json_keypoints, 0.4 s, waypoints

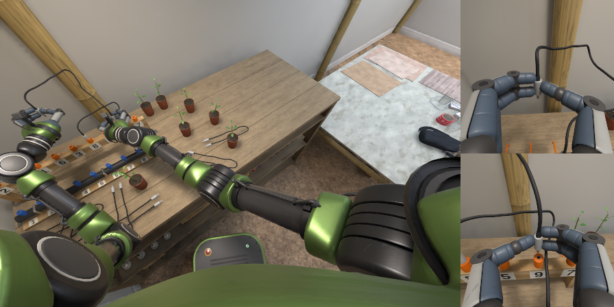R 673 416 1053, 88 44 -18, 46 -88 10, 6, tips 0 -11 128, 12 12 130, -12 12 130. L 618 587 1165, 89 46 0, 45 -89 -11, 5, tips 0 12 128, 12 -10 131, -12 -10 130. Base. Camera 101 -5 1608, 50 -7 -86, -13 -99 0
{"right": {"points": [567.2, 364.2, 1073.7, 667.2, 427.9, 1051.4, 679.0, 405.1, 1053.9], "thumb": [0.0, -10.8, 128.0], "index": [11.5, 11.8, 129.7], "middle": [-11.5, 12.3, 130.0]}, "left": {"points": [511.3, 532.0, 1164.5, 623.8, 575.6, 1163.4, 612.4, 597.8, 1166.0], "thumb": [0.0, 12.2, 127.9], "index": [11.5, -10.1, 130.6], "middle": [-11.5, -9.7, 130.2]}, "base": [0.0, 0.0, 0.000]}

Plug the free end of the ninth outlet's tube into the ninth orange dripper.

{"right": {"points": [567.3, 363.9, 1066.7, 668.9, 424.8, 1045.0, 677.9, 407.1, 1046.9], "thumb": [0.0, -3.3, 123.9], "index": [11.5, 6.2, 127.5], "middle": [-11.5, 5.5, 126.9]}, "left": {"points": [511.5, 531.1, 1164.3, 622.7, 577.2, 1163.2, 613.6, 594.9, 1165.3], "thumb": [0.0, 6.7, 125.3], "index": [11.5, -5.1, 128.2], "middle": [-11.5, -4.7, 127.8]}}
